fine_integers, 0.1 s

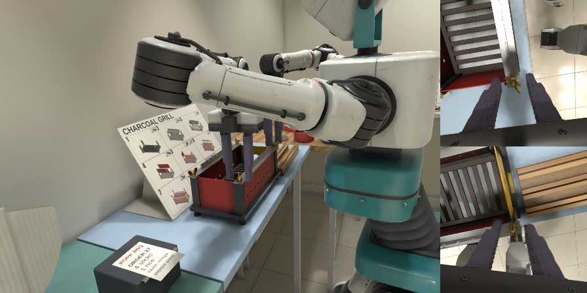R 368 -135 991, 0 0 -100, -22 -97 0, 41. L 323 172 991, 0 0 -100, -99 -12 0, 41. Base. Camera -52 764 1279, 56 -78 -29, -82 -56 -8
36811,-13510,99136,-31201,3544,49,4065,32337,17168,99068,23546,-20774,-78,4138,0,0,0

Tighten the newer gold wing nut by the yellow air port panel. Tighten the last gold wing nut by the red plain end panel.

36764,-13513,99125,-31203,3578,57,4065,32339,17166,99068,23559,-20817,-23,4138,0,2,3
